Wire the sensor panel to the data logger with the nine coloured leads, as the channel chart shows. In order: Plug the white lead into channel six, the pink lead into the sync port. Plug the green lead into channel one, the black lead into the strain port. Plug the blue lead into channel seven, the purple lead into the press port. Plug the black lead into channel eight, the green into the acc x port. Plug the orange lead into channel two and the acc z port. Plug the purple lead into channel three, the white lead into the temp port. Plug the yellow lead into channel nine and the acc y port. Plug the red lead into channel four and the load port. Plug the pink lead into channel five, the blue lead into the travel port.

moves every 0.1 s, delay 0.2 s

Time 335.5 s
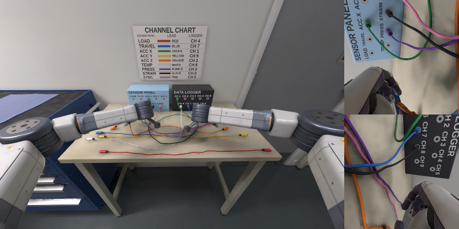C533 R562596376576565507491500600011t518528606i517566608m506543574r490540566l479540559e597551308 L434595376424565498503500400011t517472607i517434608m506457574r490460566l479461560e403558308 E500534

R530503502e517499488 L466503497500494498500
R523502501500502501500 L475502497500495499500
R513501501 L487501498
hold
hold
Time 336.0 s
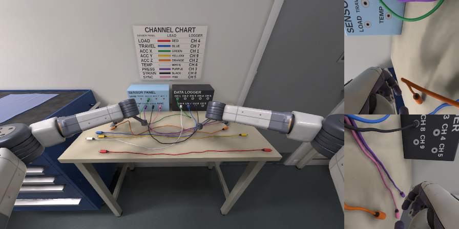C533 R576596377574567504494500600011t518528606i517566608m506543574r490540566l478539560e607550302 L418595374426567490514500401011t517472607i517434608m506457574r490460566l479461560e393559302 E500534

L500500500
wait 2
L497498507
L494497513500501499500e502494502
L493497514498506495500
L495498509496513491500
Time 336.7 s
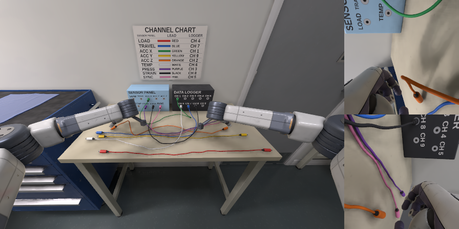C533 R576596377574567504494500600011t518528606i517566608m506543574r490540566l478539560e608551302 L417595374426567489514500401011t517472607i517434608m506457574r490460566l479461560e393559301 E500534

L496498506496516489500
L497499505496517489500
L497500505496517489500
L497500506496517488500
L496500506496517488500
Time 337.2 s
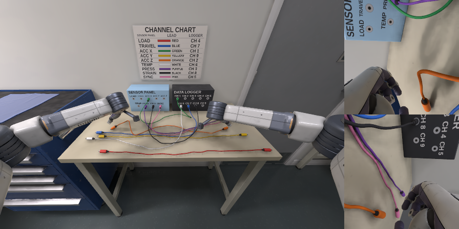C533 R576595377574567504494500600011t518528606i517566608m506543574r490540566l478539560e608550302 L415594380434576499494494400011t517472607i517434608m506457574r490460566l479461560e387557297 E500534

L496500506496517488500
L497500505496517488500
L497501505496516488500
R500500500 L497500506496517488500
L496500506495517488500
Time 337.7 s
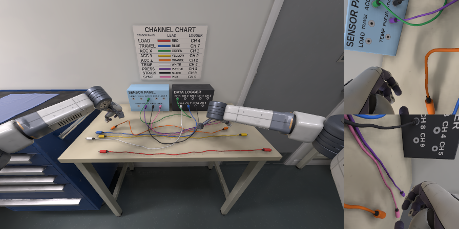C533 R576596377574567504494500600011t518528606i517566608m506543574r490540566l478539560e608550302 L414595383452587510464491407011t517472607i517434608m506457574r490460566l479461560e380558290 E500534

L496500506495517489500
L497501506496516489500
L498500506496517488500
L497501505496516489500
L497500505496514491500
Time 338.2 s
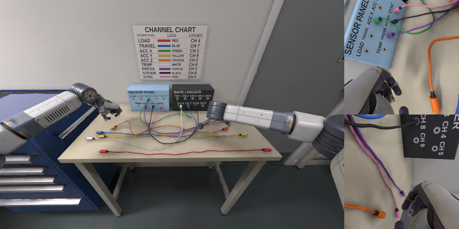C533 R576596377574567504494500600011t518528606i517566608m506543574r490540566l478539560e608550301 L413595386473595513438494422011t517472607i517434608m506457574r490460566l479461560e378560288 E500534

L499500504497510493500
L500500502498506496500
L500501500
hold
hold
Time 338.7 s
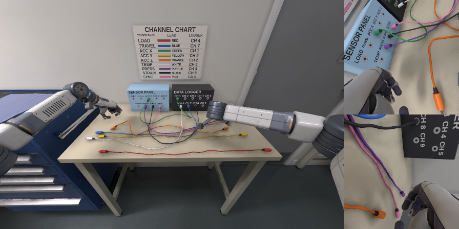C533 R576596377574567504494500600011t518528606i517566608m506543574r490540566l478539560e608550301 L413595388490599512423500436011t517472607i517434608m506457574r490460566l479461560e381562291 E500534

hold
L503498493e494496493
L505497487500498501500
L505497486501492502500
L504499490502485504500
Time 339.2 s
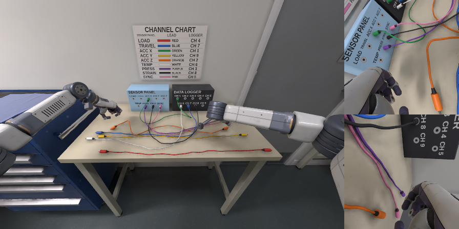C533 R576596377574567504494500600011t518528606i517566608m506543574r490540566l478539560e608550301 L414595386490599511423499437011t517472607i517434608m506457574r490460566l479461560e381562290 E500534

L503500493502481505500
L503499494502480506500
L502499494502480506500
L503500494503480506500
L503500494503480506500
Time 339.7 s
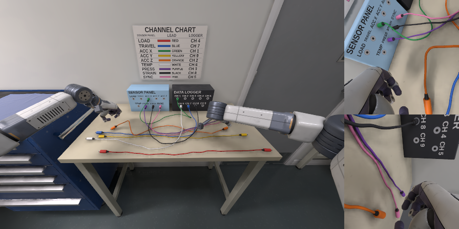C533 R576596377574567504494500600011t518528606i517566608m506543574r490540566l478539560e608550301 L415595381479597510443496418011t517472607i517434608m506457574r490460566l479461560e376560285 E500534

L503500494502480505500
L503500494502480505500
L503500494502480506500
L503500494502479506500e507494510
L503500493502479506500
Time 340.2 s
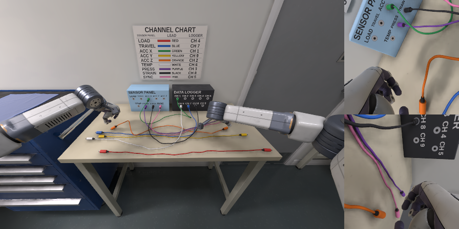C533 R576596377574567504495500600011t518528606i517566608m506543574r490540566l478539560e608550301 L416594378468595505474496404011t517472607i517434608m506457574r490460566l479461560e377558286 E500534

L504499494502480506500
L503500494502481506500
L503500495501484505500
L502500496501488504500
L501500498500493502500
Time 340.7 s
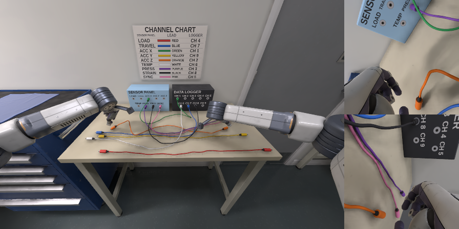C533 R576595377574567504494500600011t518528606i517566608m506543574r490540566l478539560e608550301 L417594375458591496508499400011t517472607i517434608m506457574r490460566l479461560e381556291 E500534

hold
hold
hold
R500502499500496500500 L499505501
R499506498500491500500 L498510501
R499510496500486500500 L498516501
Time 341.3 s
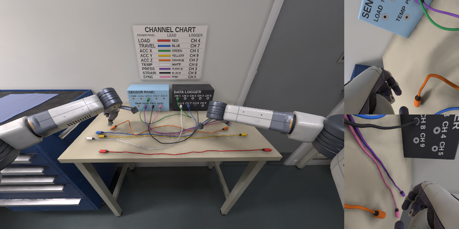C533 R576595377574567504494500600011t518528606i517566608m506543574r490540566l478539560e608550301 L417594374457590492516499401011t517472607i517434608m506457574r490460566l479461560e384556294 E500534

R498513496500482500500 L498518501
R498514496500480500500 L498519501
R499515496500480500500 L498516501
R499515497500485500500e515503485 L499512500
R500515498500490500500 L500510500
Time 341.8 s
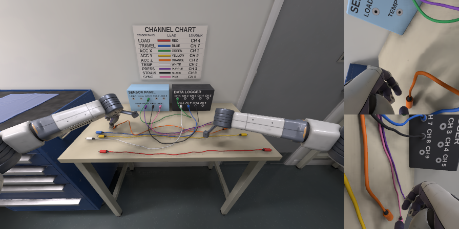C533 R575600376571567522471500596011t518528606i517566608m506543574r490540566l478539560e615553295 L416601374457590492516499401011t517472607i517434608m506457574r490460566l479461560e384559293 E500534

R499512499 L500507500
R500508500 L500505500
R500505500 L500502500
hold
hold
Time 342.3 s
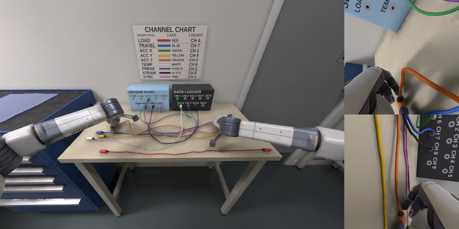C533 R575606376567567532456500590011t517528606i517566608m506543574r490540566l478539560e619554291 L416606374457590492516499401011t517472607i517434608m506457574r490460566l479461560e383561293 E500534

Rt501505500i501495500 L502499501t500495500i501505500
L504498501
R501502501 L504498501i501505500
Rt500502500i500495500 Li500505500
R501502500i500495500 Lt500499500i500505500
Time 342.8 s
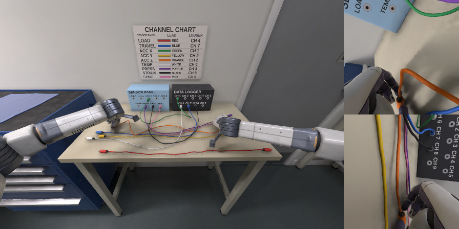C533 R575606376567567533457500590007t517531606i518563608m506543574r490540566l478539560e619555292 L417605375457590492516499401007t517469607i518438608m506457574r490460566l479461560e384561294 E500534

Rt500501500i500495500 Lt500498500i500503500
Rt500499500i500499499 L500499500t501499498i501502498l500500499
Rt501503498i501496497m500500498r500500498l501501498 Lt501495496i501505496m500500497r500500497l500500498
R501501500t501507496i501493495m500500497r500500497 Lt501492495i502508495l500500497
R501500500t501508496m500500497l501501497 L500499500t500493496m500500497l501500497
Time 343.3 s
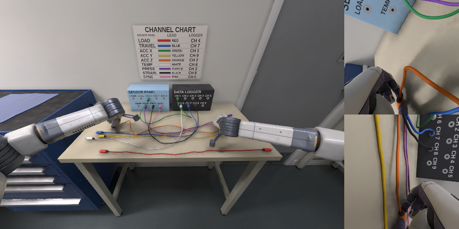C533 R575606376567567533456500590004t517533606i518559608m506543574r490540566l478539560e619555292 L417605375457590492516499401003t517467607i518442608m507457574r490460566l479461560e384561294 E500534

R500497500t501508497i502491497m500500497r500500497l501500497 L498495500t500492497i501509496m500500497r500500497
R500492500500499500500t500505499i501494498m500500497r500500497 L497489500m500500497l501499498e498491499
R498481500500497500500t500502500i501496499m500500497l500500498e502490497 L500478501501505501500m500500497r500500497l500500498
R497472501500495500500m500500497r500500497l500500498 L505467503502511502500m500500497r500499497l500500498
R495466504500492500500t500503499m500500497l500500498 L510463505503516503500i502509495m500500497l500500498
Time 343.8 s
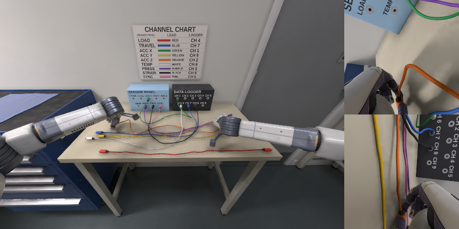C533 R575605376567567533456500590002t518534606i519558608m506543570r490540562l479539556e619554291 L417603374457590492516499401002t518466606i518442608m507456569r490460562l479461556e384560293 E500534

R493469505500488500500m500500497r500501497l500501498 L513467507503518504500m500500497r500499497l500499498
R491469507500486500500 L516470509503519504500
R490470508500486501500t500503498i500496498m500501498l500501499 L518472509503519504500m500499498r500499498l500499498
R487471509500486501500r500501499l500501499 L522475509504520503500
R484473510500486500500 L525479511504520503500
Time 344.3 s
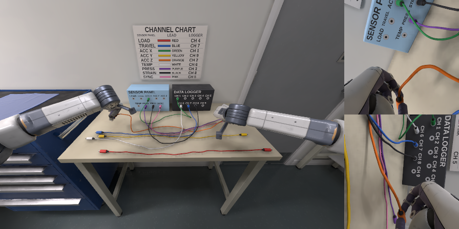C533 R572591378561567543443500582002t518534606i519558608m507543565r490541558l479540553e622548288 L421587378452587508491504400002t518466606i519442608m507456565r490459558l478460553e383553292 E500534

R480479512500486500500t500504498i501495497m500501499r499501499l500501499 L528485512503520504500m500499499r500499499l500499499
R476483514500485500500i501494497r499501499e492489507 L531489512503519504500
R474489514500485500500i501495497 L532493511503519504500
R472491513500486500500i501494497m500500499r500501499 L533496511504520503500
R471495513500486500500t500506497 L533498511504520503500
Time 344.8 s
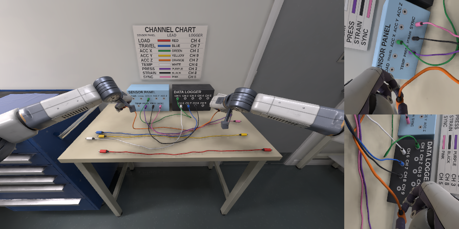C533 R563579384549567556425500566003t518534606i518558608m506545564r490542557l478542552e620544289 L434578384452583529458507409002t518466606i519442608m507455563r490458556l478458551e385551295 E500534

R470497514500486501500t500505498l500500499 L533500512503520503500
R471499514500486501500t500504498i501495497 L533501511503519504500
R471500514500486500500i501494497 L533500511503520504500e510499508
R471500514501485500500t501506497i501493496 L533500511504519503500e512497509
R471500514501485500500e484498514 L532499511504519503500e513499508
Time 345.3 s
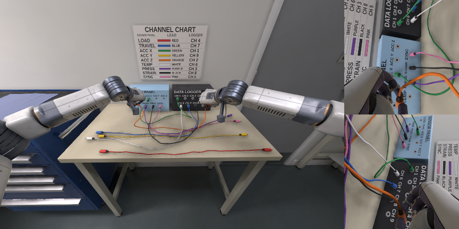C533 R548576391534567566411500546003t518534606i518558608m506545563r490543556l478542551e614542295 L451576391460578548430508429002t518466606i519442608m507455563r490458556l478458551e390552299 E500534

R471500514500486501500 L532501511503519503500
R470500514500486500500t500505498i501494497 L534500511503520504500
R471502515500486500500t500504498i501495497 L533501511503520504500
R472503517500485500500t500503499i501496498 L533501512504520503500
R475505519500486500500t500504498i501495497 L531502514504520503500
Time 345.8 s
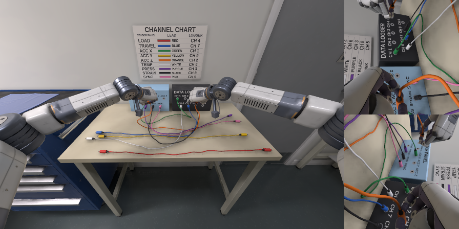C533 R533576398517567572403500523003t518534606i518558608m506545563r490543556l478542551e606542302 L467576397474573563411506456002t518466606i519442608m507455563r490458556l478458551e397552304 E500534

R478508521500486500500t500505498i501494497 L530504516504520503500
R486511523500490500500t500506497i501493496 L526508520503519504500
R494513523501494500500t501507497 L520512523503517503500
R499511521501497500500t501508496i502492495 L511514526502511502500
R500508517t501507497i502493496 L504514526501505501500
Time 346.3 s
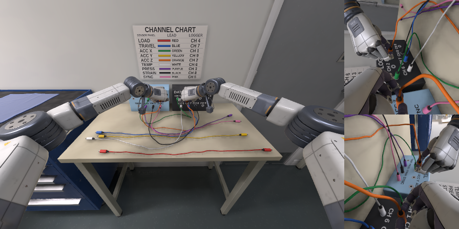C533 R521579408501567574400500501003t518534606i518558608m506545563r490543556l478542551e594550310 L483578405492568573401502488002t518466606i519442608m507455563r490458556l478458551e407554310 E500534

R500504513t500504498i501495497 L500509520
R500503508t500502499i500496498 L499505512
Rl501500501 L499501505
Rm500500501
R500499500
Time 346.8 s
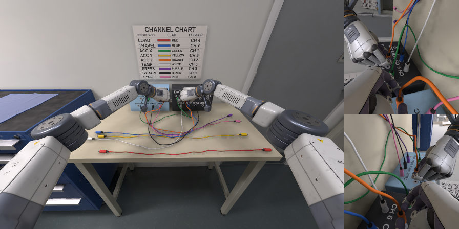C533 R520583416499567574400500498003t518534606i519558608m506545563r490543556l478542551e586555313 L486583415499567574400500498002t518466606i519442608m507455563r490458556l478458551e418559314 E500534

hold
hold
L500500501507502500500
L500501501512504500500e489507497
L500502501510504500500
hold
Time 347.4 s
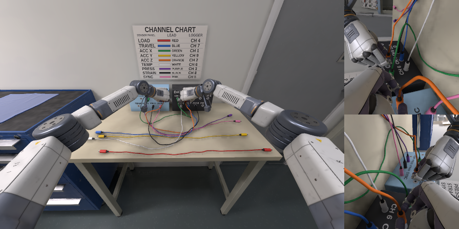C533 R520583416499567574400500498003t518534606i518558608m506545564r490543556l478542551e586555314 L486583416499565576400500499002t518466606i519442608m507455563r490458556l478458551e417560314 E500534

hold
hold
R501500504496499500500t500505498i501494497r500500501 L500500501t502487494i503514491l501500501
R501500507493497500500t500507496i501492495 L500501503501500500500t502483491i503518488
R500501507r500500499 L500501505t502482490r500499500
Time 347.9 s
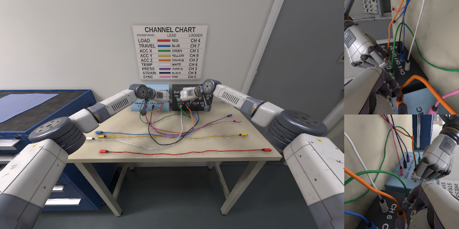C533 R520583416499567574400500498003t518534606i518558608m506545564r490543556l478542551e586555314 L486583416502558581400500502002t518466606i519442608m507455563r490458556l478458551e415562313 E500534

R500501506t501509496i502491495m500500499r500500499 L499502505t502481490i504519488
R501500505499500500500l500500499 L500500504t502484492i503517489l500500499
R501499505 L500500504t502489495i502513492m500500499r499499499
R501500506t500511495i502489495 Lt501493498i501509495
R501501508t500513493i502487493 L499501504t502491496i502511493
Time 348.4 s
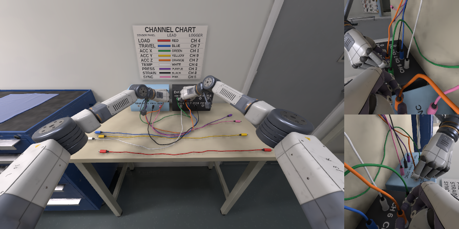C533 R520583419497572570400500495003t518534606i519558608m506545563r490543556l478542551e579555316 L486583418502558582400500502001t517465606i519444608m507455563r490457556l478458551e417562314 E500534

R502502508t500515492i502486492 L499501505t502488495i503512492
R501502507t501516491i502484490 Lt502486494i503514491
R501502507t501518490i502483489 L498501505t501484493i503516490
R501502507t501519489i502482488 Lt502483492i504517489m500500501
R502502508 L498502506t502482491i504518488
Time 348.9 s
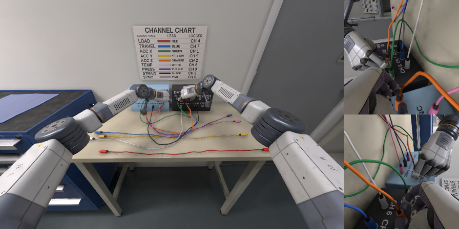C533 R521583421496572569400500495003t519534606i520558608m507545563r490543556l478542551e576555317 L487583419502557582400500503001t518465605i519444607m507455562r489456555l478458550e418563315 E500534

Ri504482489
R503502508 L498502507
R502503509
R502503509 L498502507
R502504508
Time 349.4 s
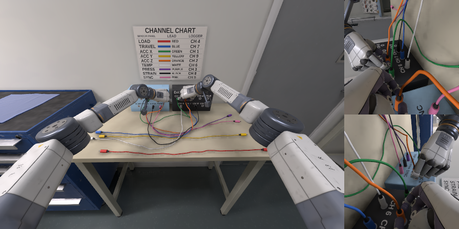C533 R520583422496572569400500495003t520534606i518558608m507545563r490543556l478542551e575555318 L486583420502557582400500503001t518465605i519444607m507455563r489456555l478458550e418563315 E500534

R503503507
R503504508
L498502507
R503504508
R503504509
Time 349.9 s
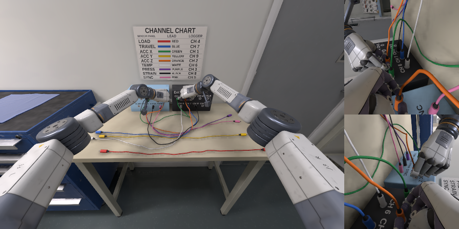C533 R520583423496571570400500494003t520534606i518558608m507545563r490543556l478542550e574555318 L486583420502557582400500503000t519465605i519444607m507455563r489456555l478458550e418563315 E500534

R503504510
Lt501484493i504518488
R504505511
hold
R504505512
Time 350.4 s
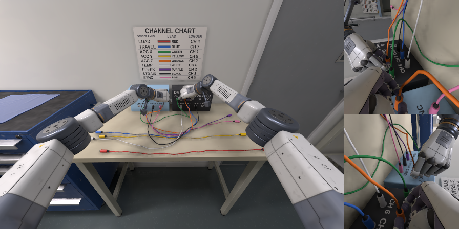C533 R520583423496571570400500494003t521534606i518558608m507545563r490543556l478542550e573555319 L486583420502557582400500503000t519465605i519444607m507455563r489456555l478458550e419563316 E500534

R504505513
R504505512
R503504508
R501503504
R501503503
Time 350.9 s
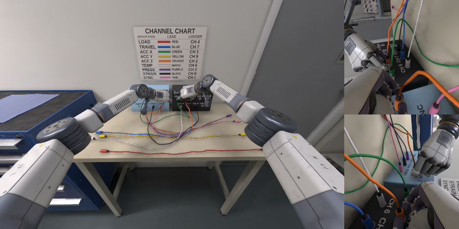C533 R520583424496571571400500494003t521534606i518558608m507545563r490543556l479542550e572556319 L486583420502557582400500503000t518465605i519444607m507455563r489456555l478458550e419563316 E500534

hold
hold
hold
hold
R500503501
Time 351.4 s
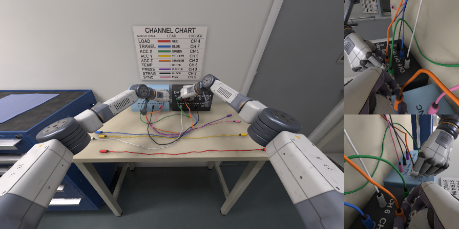C533 R520583423497571570400500495003t521534606i518558608m507545563r490543556l479542550e574555318 L486584420502557582400500503000t519465605i519444607m507455563r489456555l478458550e418563315 E500534

R499503500e504496498
R499503499
R499502500t500517490i504483489
Rt500515491i503485490
Rt501517489i504483488
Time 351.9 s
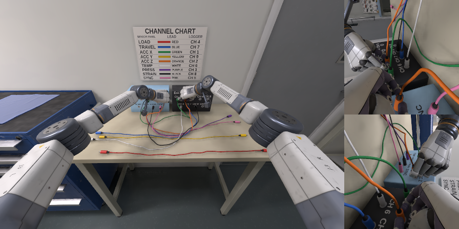C533 R520584422497571570400500495003t520534607i518558609m507545563r490543556l478542550e575556317 L487585419502557582400500503000t519465605i519444607m507455563r489456555l478458550e418564315 E500534

Rt501519488i504482487
Rt500510494i501490494 L499499503
R499501502t501500500i500499500 L500499499
Rt500498500i500502500 L500499495
Rt500495501i499505500 L500500493
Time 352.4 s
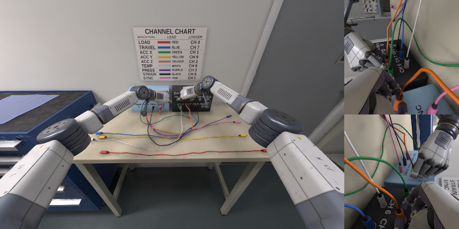C533 R520585422497572570400500495003t519534607i518558609m507545563r490543556l478542550e575556317 L486585419502557582400500503000t519465605i519444607m507455563r489456555l478458550e418564315 E500534

Rt499494501i499508499m500499503r500499502l500499502 L500501494t501485494i504517488
R500500501t498494501i499506499m500499507r500498504l500498504 Lt501490496i503513491m500500499
Rt499499499i500503499m500498507r500499503l500498508 Lt501494499i502510494
Rt499502499m500499507r500499506 Lt501493498
Ri500499500m500500505l500499506 L500500500
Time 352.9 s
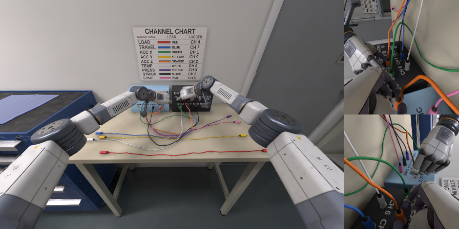C533 R520584422496571570400500495012t519527607i517565608m507544566r490542558l478541552e575556317 L487585417502557582400500502001t517465606i519444607m507455563r489456555l478458550e415563314 E500534

Rr500499505l500500506 Lt501492496i502509494
Rr500500502l500500507 L500500501499500500500
Rm500500501r500500502 L499501501496498500500
Rl500501504 L499502501492496500500
L499503501490495500500
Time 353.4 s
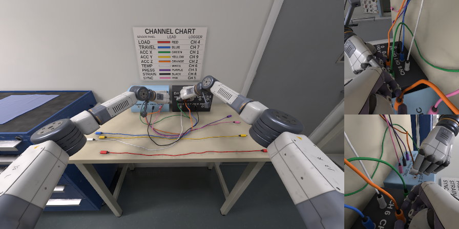C533 R520584422496571570400500495010t518529606i517565608m507544573r490540565l479538561e575556317 L487585417502558582400500502002t517466607i519444607m507455562r489456555l478458550e415563314 E500534

Rl499501501 L500503501490495500500
Rl499501501
Rl499501500
hold
hold
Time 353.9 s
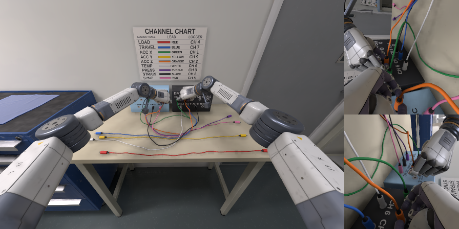C533 R520584422496571570400500495009t518530606i518565608m507543574r490541566l479539563e576556317 L486586417497568573400500496002t517466607i519444607m507455562r489456555l478458550e419560315 E500534

Rl500501500 L500501501
hold
Rl500501499 L500502502
R501501503
Rl499500499
Rl499500499 Lt502491497m500500501
hold
Rl499499499
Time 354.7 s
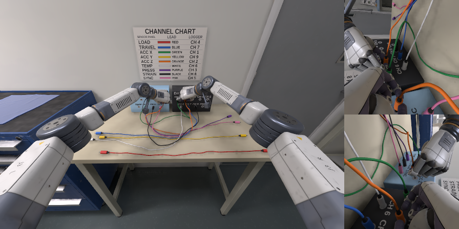C533 R520584422496571570400500494009t518530606i518565608m507543574r490541566l479540561e576556317 L486586417496568573400500495002t517466607i519444607m507455562r489456555l478458550e420560315 E500534

Rl500499499 L500501502499499500500t502492496i501508495
Rl500499499 L500500503498497500500t502492497
L500500505498497500500t502493497i502507496
L500500506
L500500506i501507496
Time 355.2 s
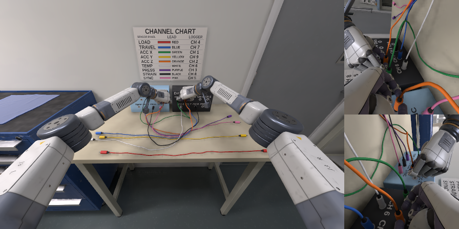C533 R520584422496571570400500495009t518530606i518565608m507543574r490540566l479539560e575556317 L486586417495569572400500494002t517466607i519444607m507455563r489456555l478458550e420560315 E500534

L500500505
L499501505
L498501505t501492497
L498501505t501490496i502509495
L498501506t501489495i502510495
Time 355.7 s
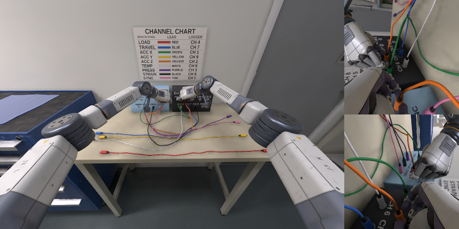C533 R520584422496571570400500495010t518530606i518565608m507543574r490540566l479539559e575556317 L486586419495569572400500493002t518466607i519444607m507455563r489456555l478458550e423560316 E500534

Lt501488494i502511494
Lt501487494i502512493
Lt501486494i502512493
hold
Lt501487494
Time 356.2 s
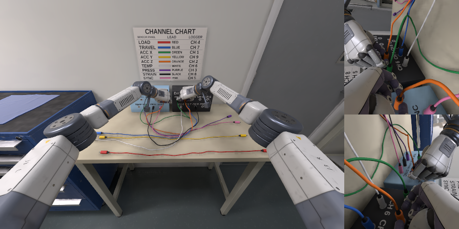C533 R520584422497571570400500495010t518530606i518565608m507543574r490540566l479539559e575556317 L486586420494569572400500493001t519466606i521445606m507455563r489456555l478458550e424560317 E500534

hold
Lt501490496i502509496
L499500502t500497499i500503499
Rl500499501 L499500500t500501500i500499500
L500501500t500504501i499497499
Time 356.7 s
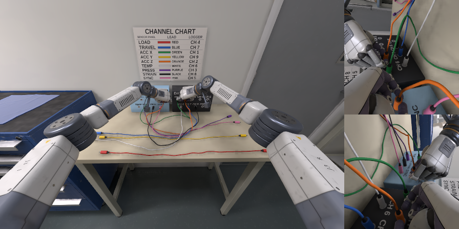C533 R520584422497571570400500495010t518530606i518565608m507543574r490540566l479539559e575556317 L486586420495569572400500493001t519465606i520445606m507455563r489456555l478458550e424560316 E500534

Lt500505501i499496499
L500499499t499506500i499493500m500501505r500502504l500501504
Rl500501500 L501497497t499503499i499493501m500502507r501503506l500501503
L501497497t499500499i499496501m500502507r501504506l501502506
Lm500500506r500501505l501501502
